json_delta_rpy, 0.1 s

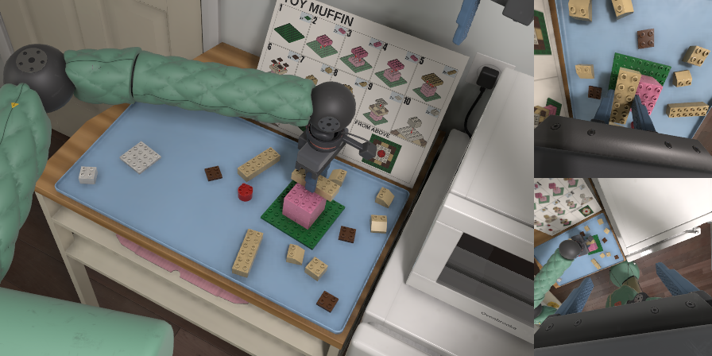R 520 -429 581, 0 0 -100, -48 -88 0, 110. L 665 -234 88, 0 1 -100, -90 43 0, 31. Camera -105 -216 1079, 60 6 -79, 17 -98 5

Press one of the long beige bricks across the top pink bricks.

{"left": {"position": {"x": 0.0, "y": 0.0, "z": 1.1}, "rotation": {"roll": -0.1, "pitch": -0.4, "yaw": 0.0}, "grip": 0.37}}
